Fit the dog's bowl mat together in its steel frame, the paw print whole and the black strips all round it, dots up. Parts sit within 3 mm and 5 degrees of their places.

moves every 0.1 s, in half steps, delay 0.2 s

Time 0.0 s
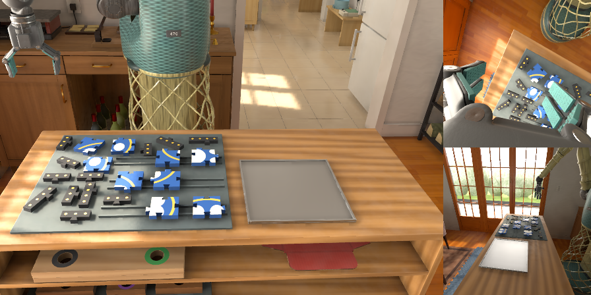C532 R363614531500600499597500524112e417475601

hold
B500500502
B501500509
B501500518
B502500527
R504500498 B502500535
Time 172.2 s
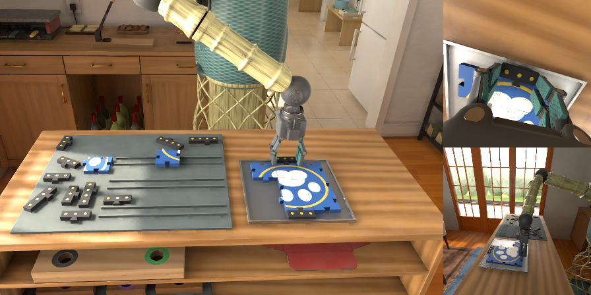C532 R556671507500600498600500504069e455552530

R500502500
R498498499
R497498500
R497498500500498500512e493504499
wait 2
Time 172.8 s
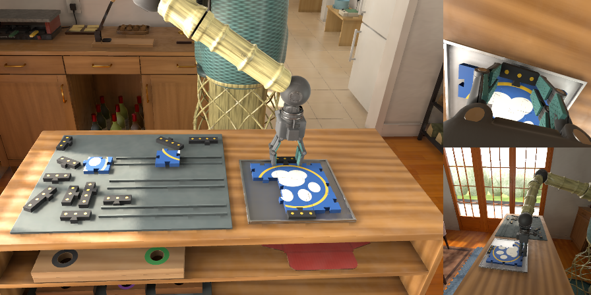C532 R556671507501600499600499504071e454553530

R500500500
R500498500
R500490500
R500484503
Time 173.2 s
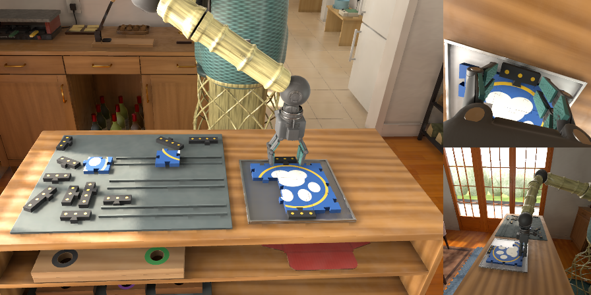C532 R556671507501600499600499505081e454553530

R501486508
R500492513500502500500
hold
R500500503
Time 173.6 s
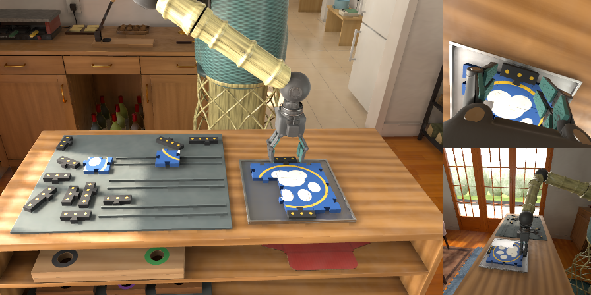C532 R556668508501600499600499504081e453550530

hold
R502500501500500500460
R502500501500500500460
R500500500500498500460
R500500500500500500460
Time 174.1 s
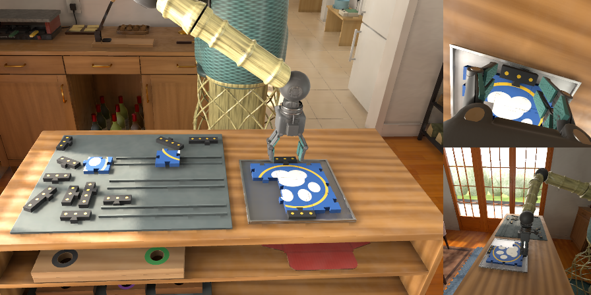C532 R556668509501600499600499504072e454550530

R500500500500500500473
hold
hold
hold
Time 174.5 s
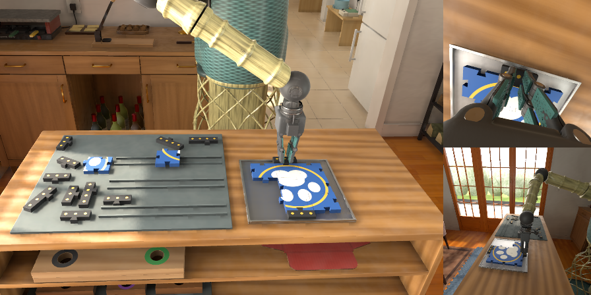C532 R556668509501600499600499504013e454550530

R500502503
R500504506
R500508506e497510497
R500512503
R500514500
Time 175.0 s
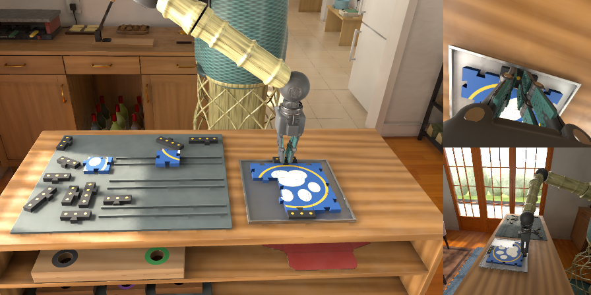C532 R556669509501600499600499504013e453551530

R500516500
R500518500
R500516500
R500512500
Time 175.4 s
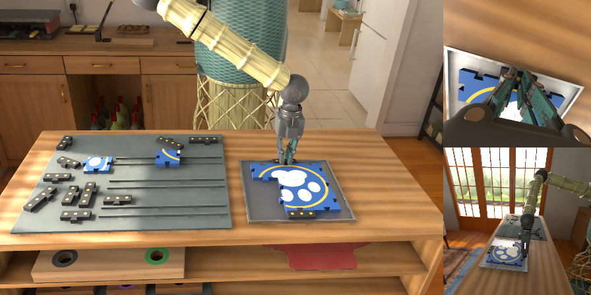C532 R556672510501600499600499504013e454552530

hold
hold
R500506500
R500500500500500500540
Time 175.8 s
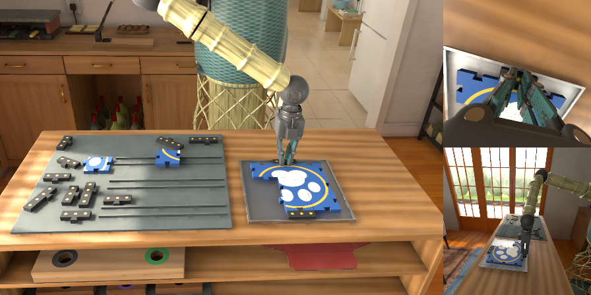C532 R556672510501600499600499504013e454552530

R500496500500500500540
R500490500500500500540
R500484500500498500534e490496502
R500480500500494500500
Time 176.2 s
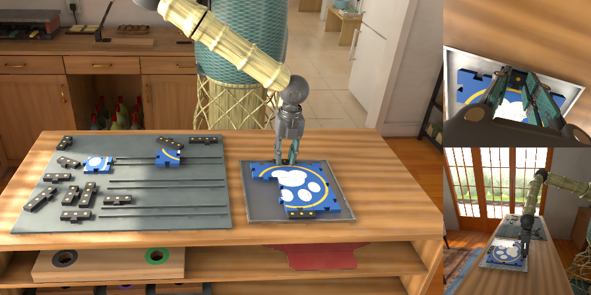C532 R556671509501600499600499504053e454551530

R497482497500484500500
R497484495500472500500
R495488493500466500500e484508500
R493492489500464500500
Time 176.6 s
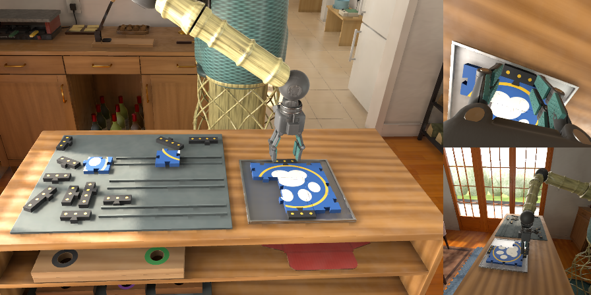C532 R555667509501600498599499517065e452550531

R490498487500462500500
R490500487500462500500
R491500489500462500500e486514498
R491500489500462500500e486516498
